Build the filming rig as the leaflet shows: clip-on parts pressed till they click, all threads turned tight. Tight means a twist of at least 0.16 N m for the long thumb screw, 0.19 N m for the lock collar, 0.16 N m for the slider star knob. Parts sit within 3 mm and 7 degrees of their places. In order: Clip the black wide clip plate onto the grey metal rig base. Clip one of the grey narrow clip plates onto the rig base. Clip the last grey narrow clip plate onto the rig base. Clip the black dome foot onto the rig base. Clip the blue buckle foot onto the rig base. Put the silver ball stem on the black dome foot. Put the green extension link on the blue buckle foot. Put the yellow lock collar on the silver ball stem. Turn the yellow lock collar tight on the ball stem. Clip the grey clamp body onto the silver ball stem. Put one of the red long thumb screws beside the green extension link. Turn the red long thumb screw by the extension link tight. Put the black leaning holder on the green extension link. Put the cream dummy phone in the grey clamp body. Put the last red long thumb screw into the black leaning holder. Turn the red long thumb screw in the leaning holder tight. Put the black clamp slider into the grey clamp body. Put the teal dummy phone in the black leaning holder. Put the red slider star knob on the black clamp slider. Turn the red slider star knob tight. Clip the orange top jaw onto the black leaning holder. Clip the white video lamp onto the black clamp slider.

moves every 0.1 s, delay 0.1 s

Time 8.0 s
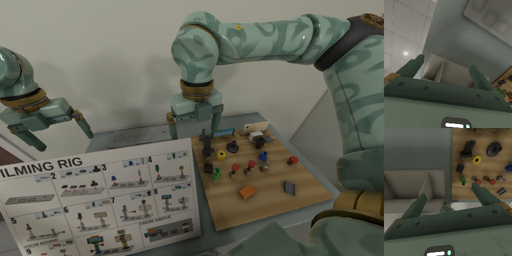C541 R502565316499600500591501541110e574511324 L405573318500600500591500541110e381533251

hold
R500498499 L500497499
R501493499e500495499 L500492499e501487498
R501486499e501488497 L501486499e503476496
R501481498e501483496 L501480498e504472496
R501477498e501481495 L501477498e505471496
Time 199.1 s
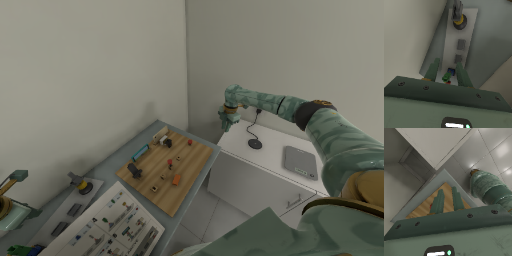C541 R546621384499600501548502412020e587555324 L367620286469591527589538475040e367559198

B529474481
B529474481
B529473482
B528474482
B527475483
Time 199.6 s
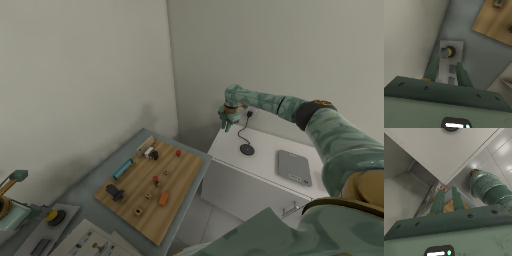C541 R546621384499600501548501412020e587555323 L367620286469591527589538475040e367559198

B526476483
B524478484
B523480486
B521481487
B518483488
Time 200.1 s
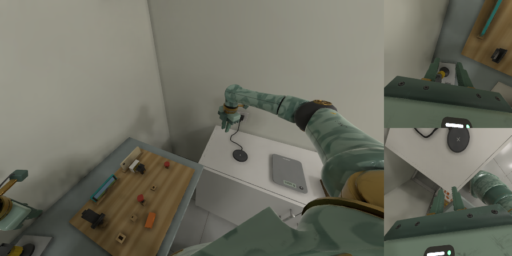C541 R546621384499600501548501412020e587555324 L367620286468591527589538475040e367559199

B515486490
B513489492
B510492494
B506494496
B503497498
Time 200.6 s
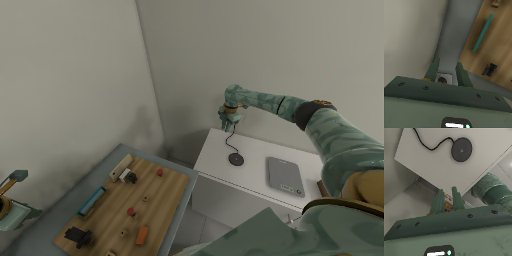C541 R546621384499600501548501412020e588555324 L367620286468591527589538475040e367559200

hold
hold
hold
hold
hold
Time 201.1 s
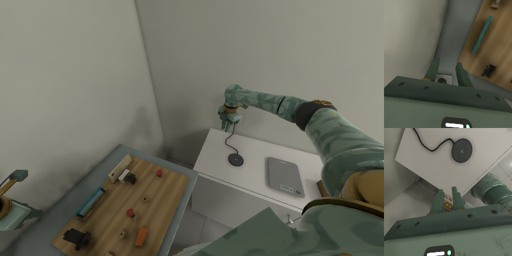C541 R546621384499600501548501412020e588555325 L367620286469591527589538475040e368559201

L508503496501487493506
L516507492502474486500
L518508492502470484500
L517508493501469485500
L517507492500469486500
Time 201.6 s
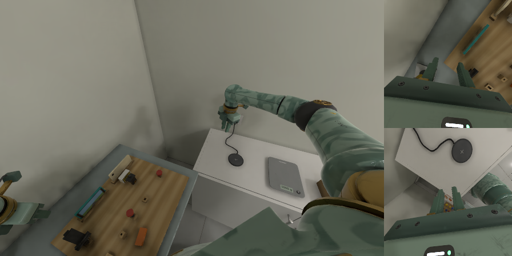C541 R546621384499600501548501412020e588555325 L373623283478596520597520511046e368560202

L518507491499469487500
L520507490498468487500
L521506491497468488500
L521506491496468489500
L520507491495468490500
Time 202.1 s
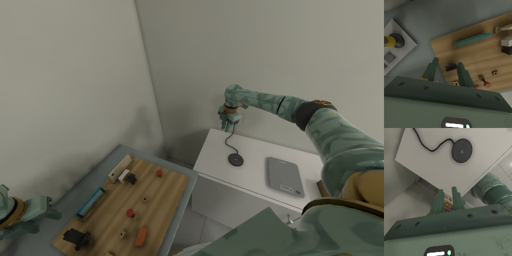C541 R546621384499600501548501412020e588555325 L384626278494600508575500566046e368562205

L518508491493468491500
L516510491493470492500
L513516494496481495500
L508519496499493498500
L504512498
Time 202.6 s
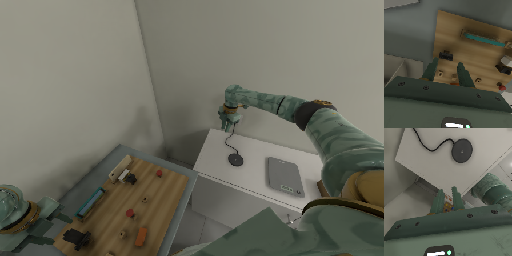C541 R546621384499600501548501412020e588555325 L392633274506600498536500593046e369565207

L501504499
hold
hold
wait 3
L500507499
L499516499500500499500
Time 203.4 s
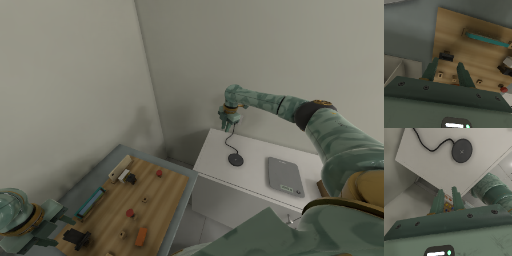C541 R546621384499600501548501412020e588555325 L393636274506600498536500593046e369566207

L500518499
L501517499
L501517499
L502516499
L501509500
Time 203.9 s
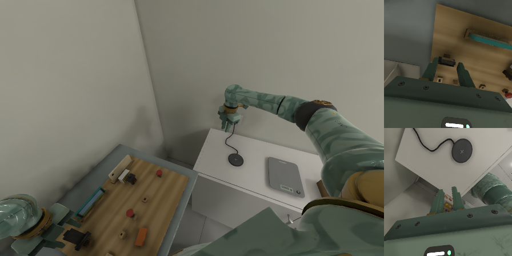C541 R546621384499600501548501412020e588555325 L393645273507600498536500593046e371570207

hold
hold
L500499499500500500460
L500500499500500500460
L500500500500500500460
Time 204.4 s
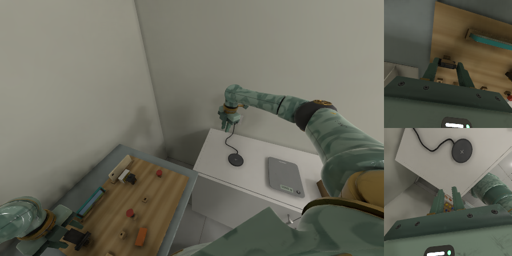C541 R546621384499600501548501412020e588555325 L393647273507600498536500593031e371571208

L500500500500500500490
L500500500500500500490
L500500500500500500490
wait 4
L500488499
L498476496
L489476483500499501500
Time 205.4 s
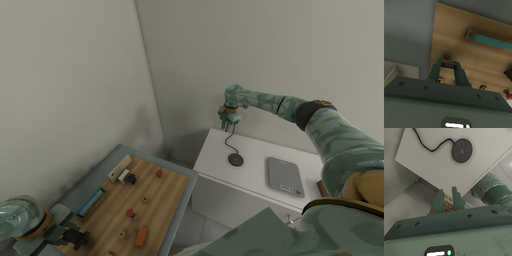C541 R546621384499600501548501412020e588555325 L393644273507600498536499593031e371570207

L480482469500497501500
L473485458500495500500
L468485452500494500500
L467486450500494501500
L467486450499494501500
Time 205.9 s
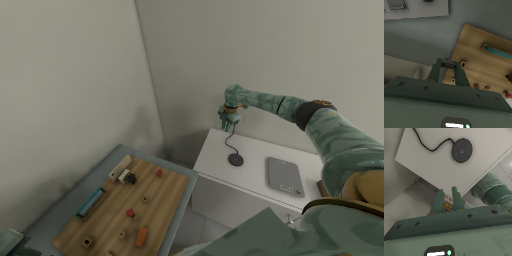C541 R546621384499600501548501412020e588555325 L379634253505600499529499596031e368554190

L466486450499494501500
L466486450500494501500
L466486450500494501500
L467486450499494501500e516469479
L467486451499494502500e517475480
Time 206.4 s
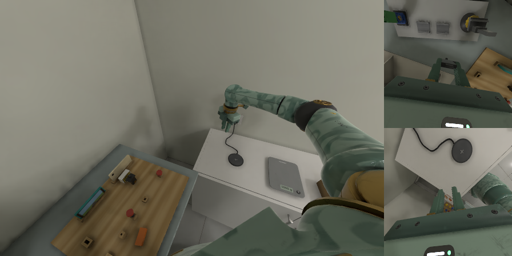C541 R546621384499600501548501412020e588555325 L360627226504600500517500598031e374529172

L466486451500494502500e517479482
L467486450500494501500e515483485
L468486450500494501500e514488486
L470488453500494502500
L473492459500495501500
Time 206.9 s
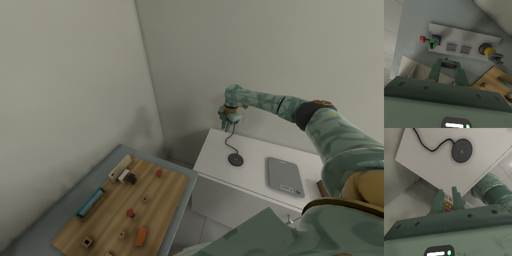C541 R546621384499600501548501412020e588555325 L342619198501600500506499600031e383518162

L480499471499497501500
L488506483
L495506493
L499502498500500500500
hold
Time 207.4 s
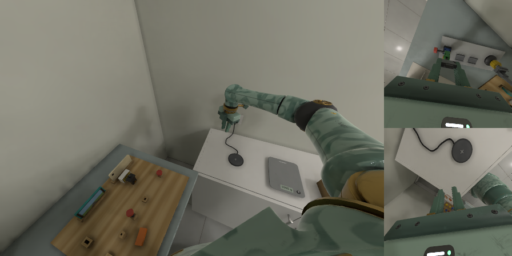C541 R546621384499600501548501412020e588555325 L334619187500600500502500600031e384519161

L501499500
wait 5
L500500500
L499500500501499500500
L499501500502499500500
L500503500
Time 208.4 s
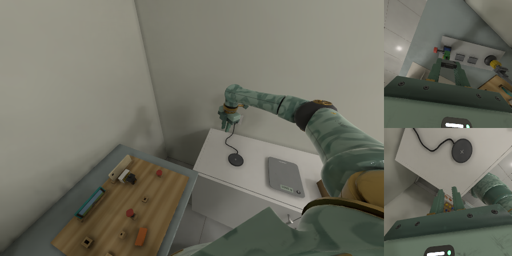C541 R546621384499600501548501412020e588555325 L334619187500600501501499600031e384519160

L500504500
L500505500
L500505500
L500505500
L500505500
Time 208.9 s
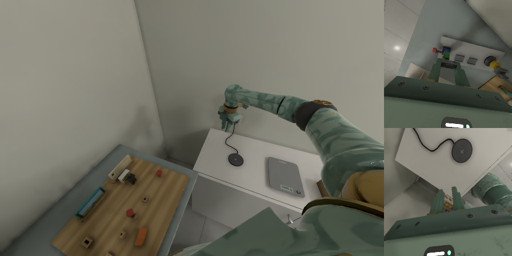C541 R546621384499600501548501412020e588555325 L334622187500600502501498600031e383521161

L500505500
L500505500
L500505500
L500505500
L501505500
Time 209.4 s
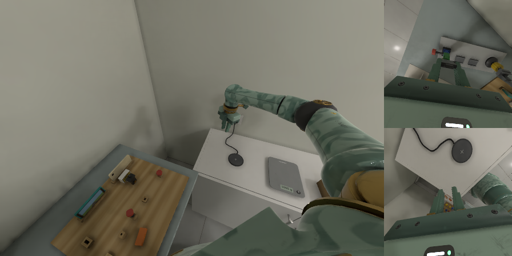C541 R546621384499600501548501412020e588555325 L333625187500600502501498600031e382522162

L501504500
hold
hold
hold
L500501499500500500515
hold
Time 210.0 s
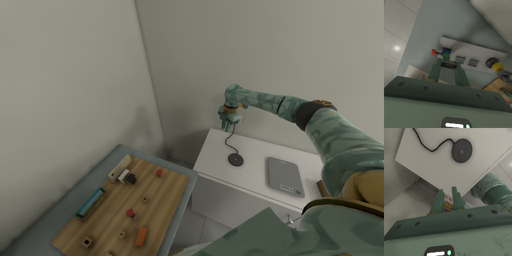C541 R546621384499600501548501412020e588555325 L333626187500600502501498600031e381523162

L500500500
hold
hold
hold
hold
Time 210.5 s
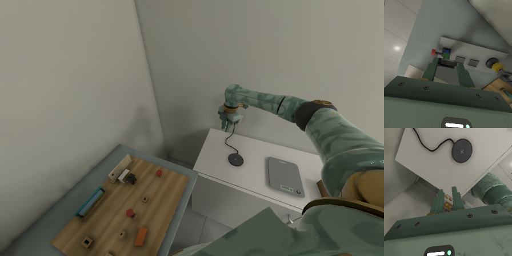C541 R546621384499600501548501412020e588555325 L333626187500600502501498600046e382523162

hold
L500489499
L500477499
L501472500500502500500
L502473504501504499500
L508481519502509499500
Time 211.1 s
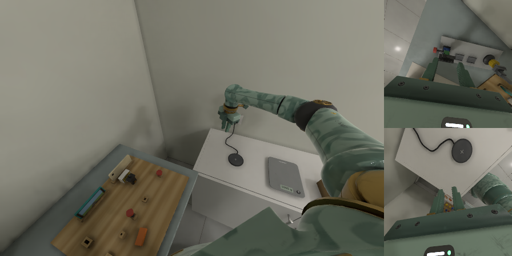C541 R546621384499600501548501412020e588555325 L334617187500600502503498600046e384519160

L516492536503515499500e501500499
L521501549504518499500e495506503
L524505556505519499500e490510507
L525507557505519500500e487513511
L525508557505519500500e485517513
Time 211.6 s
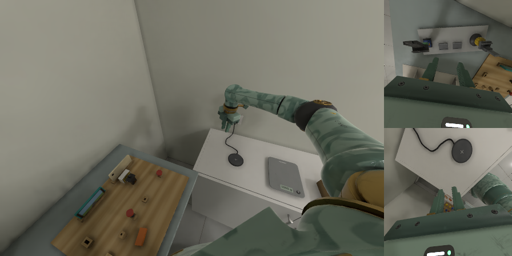C541 R546621384499600501548501412020e588555325 L344615211503600508533492594046e383519161

L526509556505519500500
L526508556505519501500
L525508556505519501500
L524508557506519501500
L525508557506519501500
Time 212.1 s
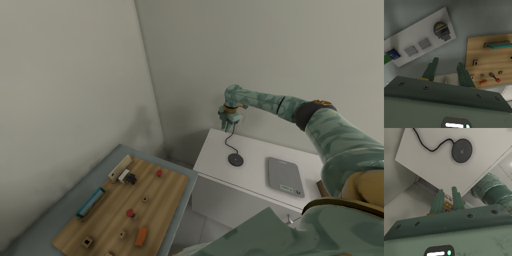C541 R546621384499600501548501412020e588555325 L358620243506599515565485575046e374531171

L525508557506519502476
L525508556506519502500
L525508556506519502500
L525507557506519503500
L525507557507519504500
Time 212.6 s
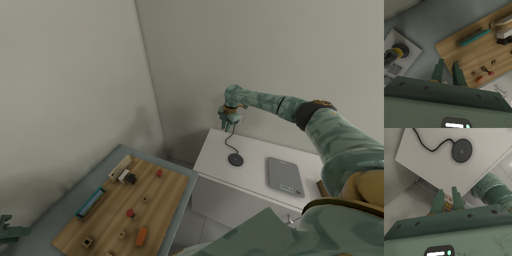C541 R546621384499600501548501412020e588555325 L372625274509597523588481544022e368550189

L525508557507519504500e501527545
L525508557506518504500
L524507556507518504500
L525508556507519504500
L525508556507518505500
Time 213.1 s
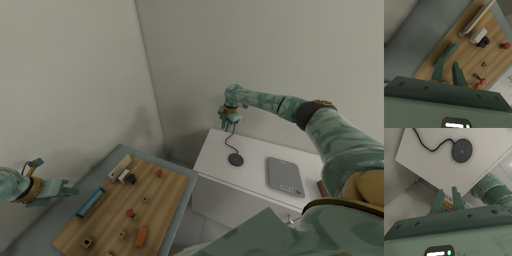C541 R546621384499600501548501412020e588555325 L386629306512595530599485508022e369566215

L524509556507518505500
L524509556507518506500
L524509555507517506500
L522509551507515505500
L519510544506513505500
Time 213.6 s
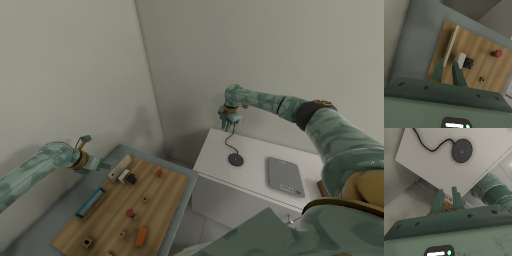C541 R546621384499600501548501412020e588555325 L400634337515592537596495473022e382575243

L512513530504508503500
L505515516
L501511506
L499504501501499501500
hold
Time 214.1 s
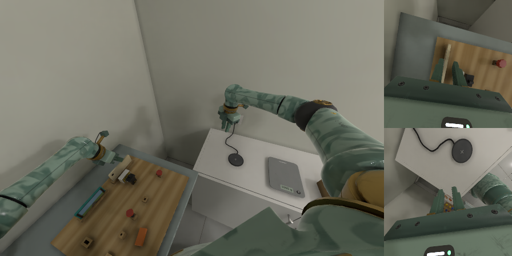C541 R546621384499600501548501412020e588555325 L406640349516591539593500463022e395578256

hold
hold
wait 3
L500507503
L501515506500500499500
L502518507
